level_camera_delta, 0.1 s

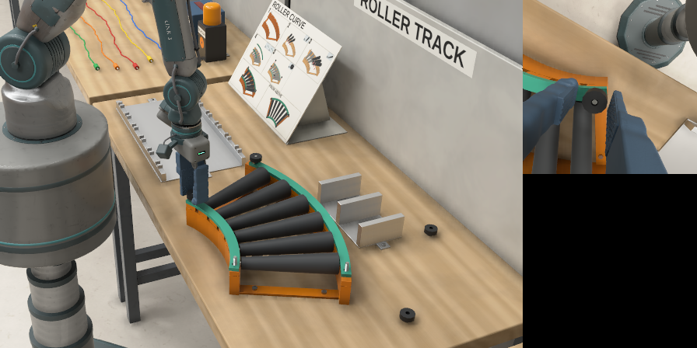R -140 902 1389, 0 100 0, -58 0 81, 41. Base. Camera 1838, 1 52 85, 100 -3 0

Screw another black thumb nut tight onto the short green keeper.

R494500493500440500500 B500500500
